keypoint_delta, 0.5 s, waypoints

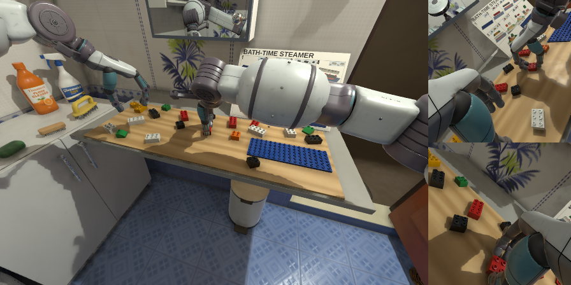R -28 353 553, 0 100 4, 1 -4 100, 29, tips 22 31 153, 33 81 155, 9 81 154. L -284 247 539, 1 100 0, -76 1 -65, 57, tips 22 -19 153, 34 -96 154, 9 -97 154. Base. Head 11 38. Camera 388, 0 61 79, 100 0 0

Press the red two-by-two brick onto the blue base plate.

R502487499499499519499501482t503538487i498482495m499483493 L590545586490502524524497485t500500500i500500500m500500500 B500500500
